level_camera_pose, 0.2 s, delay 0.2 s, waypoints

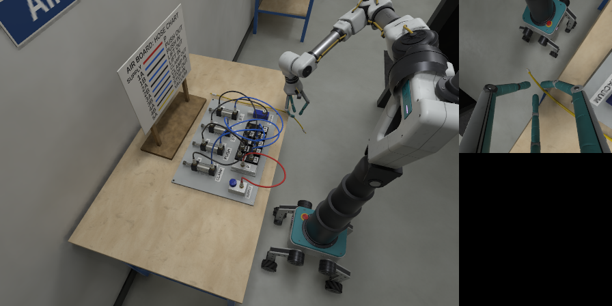R 327 970 896, 27 96 -8, -91 28 30, 26, tips 0 -19 199, 17 10 200, -17 10 200. Base. Camera 1841, 0 83 56, 100 1 0
R582742474527596492409528530026t500500500i500500500m500500500 B500500500

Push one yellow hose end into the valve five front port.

R594756469522597493407523529026m500500501
